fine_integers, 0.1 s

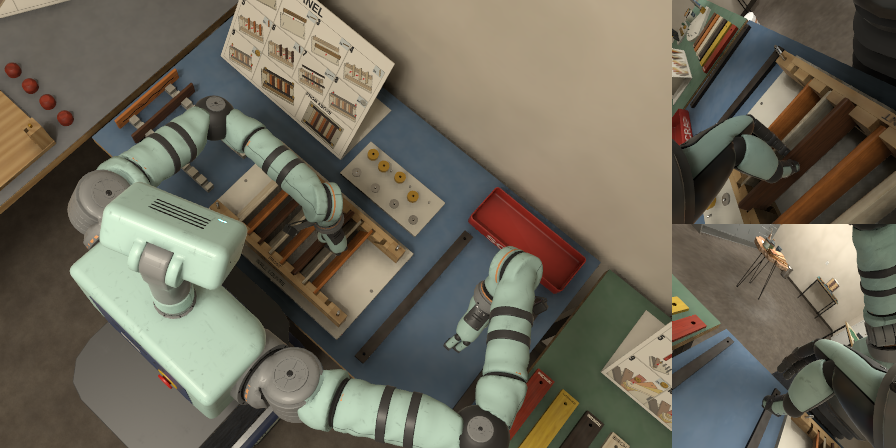R 363 -401 1048, 0 1 -100, -100 0 0, 35, tips 13 15 104, 18 63 105, 3 63 106. L 358 -51 889, 2 38 -92, -2 92 38, 0, tips 13 -30 104, 13 -47 106, 6 -37 56. Base. Camera 6 -306 2305, 27 18 -95, 67 -74 5
36253,-40098,104763,-22218,22152,61,3500,1270,1548,10445,1754,6273,10483,315,6344,10575,35821,-5059,88857,-184,30622,6068,0,1286,-3049,10438,1343,-4690,10575,565,-3723,5570,0,0,0

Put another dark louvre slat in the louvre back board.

36251,-40130,104757,-22225,22163,37,3548,1238,1508,10449,1753,6278,10480,313,6351,10572,35835,-4452,87988,-104,30678,5341,0,1357,-3644,10262,1434,-4143,10338,562,-3720,5554,1,0,0
